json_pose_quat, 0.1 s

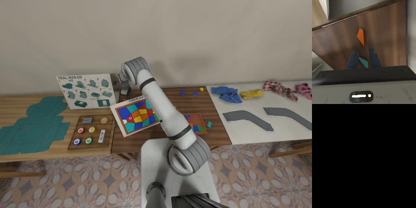R 617 362 60, 2 7 -100, 98 -20 0, 27. Base. Camera -5 145 820, 56 -4 -83, -8 -100 0
{"arm": {"position": [0.617, 0.362, 0.060], "rotation": [0.023, -0.775, -0.631, -0.029], "gripper": 0.027}, "base": [0.000, 0.000, 0.000]}

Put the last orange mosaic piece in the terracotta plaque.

{"arm": {"position": [0.614, 0.393, 0.050], "rotation": [0.024, -0.773, -0.634, -0.030]}}
